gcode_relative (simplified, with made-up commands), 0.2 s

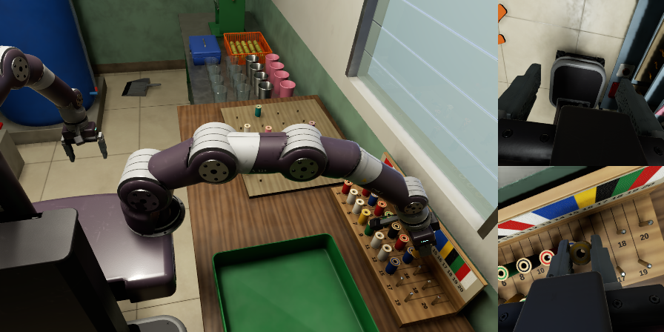R -69 -835 129, -8 -48 -87, -99 16 0, 25. L 514 51 55, 0 0 -100, 0 -100 0, 94. Base. Camera -461 -263 862, 71 -18 -68, -21 -98 5

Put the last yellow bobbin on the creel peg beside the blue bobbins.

T1 G91 G1 X-18.2 Y-3.8 Z-3.1 A0.0 B-0.5 C-1.4 S21.3
